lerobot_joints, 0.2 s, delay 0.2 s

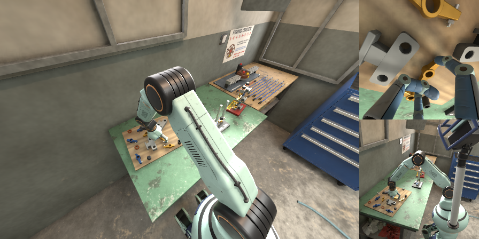R joints -5 37 100 -22 37 109, 487 -10 23, 0 -21 -98, 6 -98 21, 64, tips 0 28 102, 41 21 147, -42 21 147. Torso joints 241. Base. Head -37 47. Camera 38 161 709, 55 -42 -73, -61 -80 0
{"j1.pos": -4.8, "j2.pos": 37.0, "j3.pos": 99.9, "j4.pos": -22.1, "j5.pos": 36.6, "j6.pos": 109.4, "grip.pos": 45, "thumb_x.pos": 0.0, "thumb_y.pos": 27.9, "thumb_z.pos": 102.4, "index_x.pos": 41.5, "index_y.pos": 20.5, "index_z.pos": 147.0, "middle_x.pos": -41.6, "middle_y.pos": 20.6, "middle_z.pos": 147.0, "t1.pos": 241.2, "forward.pos": 0.0, "left.pos": 0.0, "turn_left.pos": 0.0, "pan.pos": -37.3, "tilt.pos": 46.7}

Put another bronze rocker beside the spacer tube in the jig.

{"j1.pos": -3.3, "j2.pos": 31.5, "j3.pos": 102.2, "j4.pos": -20.6, "j5.pos": 38.6, "j6.pos": 103.1, "grip.pos": 35, "thumb_x.pos": 0.0, "thumb_y.pos": 28.0, "thumb_z.pos": 102.3, "index_x.pos": 28.6, "index_y.pos": 18.0, "index_z.pos": 145.2, "middle_x.pos": -28.8, "middle_y.pos": 18.2, "middle_z.pos": 145.2, "t1.pos": 241.2, "forward.pos": 0.0, "left.pos": 0.0, "turn_left.pos": 0.0, "pan.pos": -37.3, "tilt.pos": 46.7}
